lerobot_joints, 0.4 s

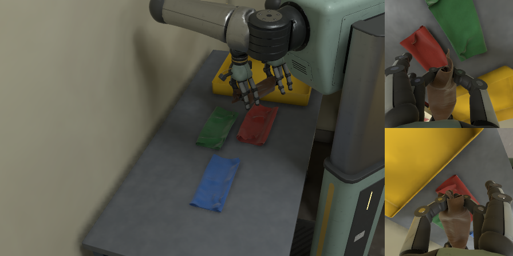R joints 93 21 -111 118 -71 -7 3, 395 -63 135, 0 1 -100, -100 -5 0, 1, tips 0 -4 144, 23 77 145, 0 15 146, -23 87 142. L joints 95 26 -114 123 -70 -9 7, 386 104 136, 1 0 -100, 100 5 1, 0, tips 0 7 142, 23 -78 145, 0 -10 143, -23 -78 145. Torso joints 821. Base. Camera -687 862 998, 71 -36 -61, -50 -86 -7
{"right_j1.pos": 92.8, "right_j2.pos": 20.6, "right_j3.pos": -111.0, "right_j4.pos": 118.0, "right_j5.pos": -70.7, "right_j6.pos": -7.4, "right_j7.pos": 3.0, "right_grip.pos": 1, "right_thumb_x.pos": 0.0, "right_thumb_y.pos": -3.6, "right_thumb_z.pos": 144.5, "right_index_x.pos": 23.0, "right_index_y.pos": 77.5, "right_index_z.pos": 145.5, "right_middle_x.pos": 0.0, "right_middle_y.pos": 14.8, "right_middle_z.pos": 145.9, "right_ring_x.pos": -23.0, "right_ring_y.pos": 86.6, "right_ring_z.pos": 141.6, "left_j1.pos": 94.6, "left_j2.pos": 26.5, "left_j3.pos": -113.8, "left_j4.pos": 123.2, "left_j5.pos": -69.6, "left_j6.pos": -8.9, "left_j7.pos": 7.3, "left_grip.pos": 0, "left_thumb_x.pos": 0.0, "left_thumb_y.pos": 7.0, "left_thumb_z.pos": 142.2, "left_index_x.pos": 23.0, "left_index_y.pos": -77.8, "left_index_z.pos": 145.0, "left_middle_x.pos": 0.0, "left_middle_y.pos": -9.9, "left_middle_z.pos": 142.8, "left_ring_x.pos": -23.0, "left_ring_y.pos": -77.6, "left_ring_z.pos": 145.0, "t1.pos": 821.3, "forward.pos": 0.0, "left.pos": 0.0, "turn_left.pos": 0.0}

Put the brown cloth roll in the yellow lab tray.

{"right_j1.pos": 92.8, "right_j2.pos": 20.5, "right_j3.pos": -111.0, "right_j4.pos": 117.9, "right_j5.pos": -70.7, "right_j6.pos": -7.3, "right_j7.pos": 3.0, "right_grip.pos": 0, "right_thumb_x.pos": 0.0, "right_thumb_y.pos": 25.1, "right_thumb_z.pos": 124.0, "right_index_x.pos": 23.0, "right_index_y.pos": 77.4, "right_index_z.pos": 145.6, "right_middle_x.pos": 0.0, "right_middle_y.pos": -28.4, "right_middle_z.pos": 116.6, "right_ring_x.pos": -23.0, "right_ring_y.pos": 88.6, "right_ring_z.pos": 140.0, "left_j1.pos": 94.6, "left_j2.pos": 26.6, "left_j3.pos": -113.8, "left_j4.pos": 123.2, "left_j5.pos": -69.5, "left_j6.pos": -8.8, "left_j7.pos": 7.1, "left_grip.pos": 0, "left_thumb_x.pos": 0.0, "left_thumb_y.pos": -16.3, "left_thumb_z.pos": 127.8, "left_index_x.pos": 23.0, "left_index_y.pos": -77.9, "left_index_z.pos": 144.9, "left_middle_x.pos": 0.0, "left_middle_y.pos": 23.4, "left_middle_z.pos": 121.7, "left_ring_x.pos": -23.0, "left_ring_y.pos": -78.1, "left_ring_z.pos": 145.1, "t1.pos": 821.4, "forward.pos": 11.5, "left.pos": -6.1, "turn_left.pos": -2.0}
